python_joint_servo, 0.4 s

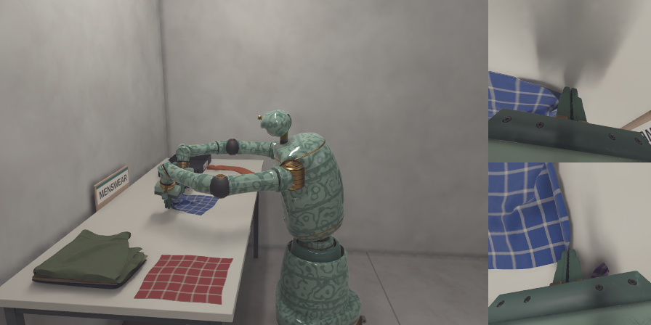R joints 113 16 -92 52 -100 94 -81, 708 -81 807, 1 33 -94, 100 -4 -1, 2. L joints 109 28 -83 63 125 -90 -37, 721 147 812, 14 -36 -92, 98 -9 19, 2. Torso joints 118. Base. Camera 252 1713 1436, 7 -97 -25, -100 -7 0
right.servo_j([1.974, 0.274, -1.601, 0.909, -1.748, 1.637, -1.417])
right.gripper.move(0.002)
left.servo_j([1.897, 0.487, -1.441, 1.101, 2.175, -1.575, -0.643])
left.gripper.move(0.002)
torso.move(0.118)
base.move(0.000, 0.000, 0.000)

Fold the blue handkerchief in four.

right.servo_j([1.969, 0.294, -1.591, 0.951, -1.774, 1.576, -1.347])
right.gripper.move(0.000)
left.servo_j([1.868, 0.447, -1.392, 1.024, 2.079, -1.486, -0.805])
left.gripper.move(0.001)
